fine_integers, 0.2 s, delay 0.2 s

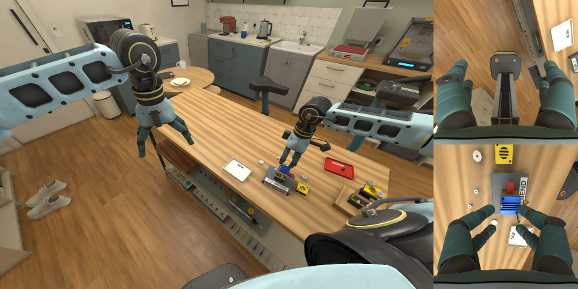R 374 -424 151, 1 -1 -100, -59 80 -1, 33, tips 19 -24 131, 19 25 131, -19 25 131, -19 -25 131. L 457 -1 312, 0 0 -100, 0 -100 0, 112, tips 19 66 131, 19 -66 131, -19 -66 131, -19 66 131. Base. Camera 128 -30 607, 66 -25 -71, -35 -94 0
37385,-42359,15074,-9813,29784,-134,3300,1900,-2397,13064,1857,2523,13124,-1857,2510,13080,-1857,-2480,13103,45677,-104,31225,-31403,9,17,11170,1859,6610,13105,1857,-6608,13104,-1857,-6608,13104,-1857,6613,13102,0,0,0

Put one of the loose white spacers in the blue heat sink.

44324,-46614,11709,-10736,29488,-105,2279,1850,-1968,13011,1857,1759,13012,-1857,1917,12929,-1857,-1765,12990,45763,-204,31187,-31400,9,12,11170,1859,6610,13105,1857,-6608,13104,-1857,-6608,13104,-1857,6613,13102,1,-8,-1
